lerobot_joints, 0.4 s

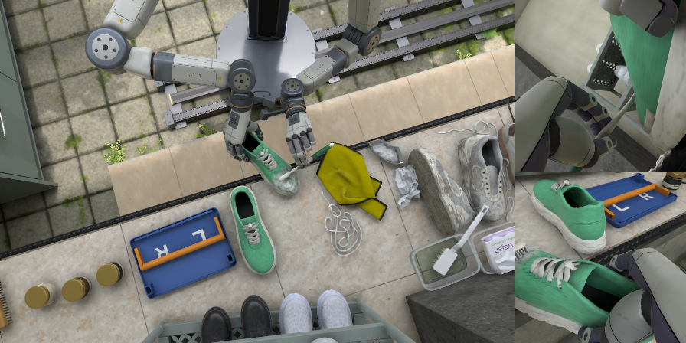R joints 81 30 -98 118 31 -84 138, 545 -29 40, 28 42 -87, 83 -55 0, 57, tips 16 12 124, 21 85 126, 4 84 125, -12 83 121, -27 82 109. L joints 12 16 -43 106 -87 -54 63, 586 119 70, 88 42 -22, -36 29 -89, 6, tips 18 -35 124, 24 -58 126, 7 -54 124, -10 -43 55, -22 -42 50. Torso joints 515. Base. Camera 752 -11 1066, -13 0 -99, -5 100 0
{"right_j1.pos": 81.2, "right_j2.pos": 30.3, "right_j3.pos": -97.8, "right_j4.pos": 117.6, "right_j5.pos": 30.9, "right_j6.pos": -84.1, "right_j7.pos": 138.1, "right_grip.pos": 60, "right_thumb_x.pos": 15.5, "right_thumb_y.pos": 12.3, "right_thumb_z.pos": 124.3, "right_index_x.pos": 21.2, "right_index_y.pos": 84.9, "right_index_z.pos": 125.8, "right_middle_x.pos": 4.4, "right_middle_y.pos": 84.5, "right_middle_z.pos": 125.0, "right_ring_x.pos": -12.0, "right_ring_y.pos": 82.8, "right_ring_z.pos": 121.3, "right_little_x.pos": -27.2, "right_little_y.pos": 82.5, "right_little_z.pos": 109.1, "left_j1.pos": 11.6, "left_j2.pos": 15.9, "left_j3.pos": -43.2, "left_j4.pos": 105.8, "left_j5.pos": -86.8, "left_j6.pos": -54.5, "left_j7.pos": 62.9, "left_grip.pos": 6, "left_thumb_x.pos": 17.6, "left_thumb_y.pos": -35.0, "left_thumb_z.pos": 124.4, "left_index_x.pos": 23.7, "left_index_y.pos": -58.3, "left_index_z.pos": 126.1, "left_middle_x.pos": 6.6, "left_middle_y.pos": -54.1, "left_middle_z.pos": 124.3, "left_ring_x.pos": -9.9, "left_ring_y.pos": -43.1, "left_ring_z.pos": 55.5, "left_little_x.pos": -22.1, "left_little_y.pos": -41.5, "left_little_z.pos": 50.5, "t1.pos": 514.6, "forward.pos": 0.0, "left.pos": 0.0, "turn_left.pos": 0.0}

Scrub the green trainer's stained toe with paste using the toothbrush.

{"right_j1.pos": 81.2, "right_j2.pos": 30.3, "right_j3.pos": -97.8, "right_j4.pos": 117.5, "right_j5.pos": 30.8, "right_j6.pos": -84.1, "right_j7.pos": 138.1, "right_grip.pos": 44, "right_thumb_x.pos": 16.6, "right_thumb_y.pos": 40.5, "right_thumb_z.pos": 118.4, "right_index_x.pos": 20.9, "right_index_y.pos": 70.7, "right_index_z.pos": 124.8, "right_middle_x.pos": 3.9, "right_middle_y.pos": 75.6, "right_middle_z.pos": 124.2, "right_ring_x.pos": -12.5, "right_ring_y.pos": 78.5, "right_ring_z.pos": 121.6, "right_little_x.pos": -27.3, "right_little_y.pos": 82.4, "right_little_z.pos": 109.2, "left_j1.pos": 9.6, "left_j2.pos": 17.8, "left_j3.pos": -43.7, "left_j4.pos": 104.3, "left_j5.pos": -94.4, "left_j6.pos": -57.6, "left_j7.pos": 74.9, "left_grip.pos": 0, "left_thumb_x.pos": 14.5, "left_thumb_y.pos": -45.9, "left_thumb_z.pos": 120.3, "left_index_x.pos": 22.0, "left_index_y.pos": -47.1, "left_index_z.pos": 122.4, "left_middle_x.pos": 5.6, "left_middle_y.pos": -54.1, "left_middle_z.pos": 124.3, "left_ring_x.pos": -10.0, "left_ring_y.pos": -43.3, "left_ring_z.pos": 55.3, "left_little_x.pos": -21.8, "left_little_y.pos": -41.5, "left_little_z.pos": 50.4, "t1.pos": 514.7, "forward.pos": 0.0, "left.pos": 0.0, "turn_left.pos": 0.0}
